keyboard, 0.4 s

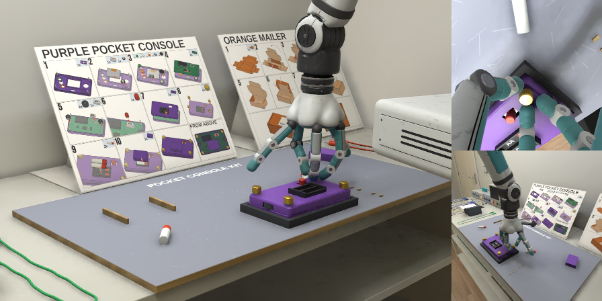R 170 364 1283, 0 100 0, 53 0 -85, 22, tips 0 -19 147, 112 -37 129, 11 15 147, -11 16 147, -112 -37 129. Base. Camera 424, 1 25 97, 100 -2 0

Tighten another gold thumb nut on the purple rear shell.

> a1 e3 x11 thumb 0 5 0 middle -3 -4 0 ring 4 -6 0
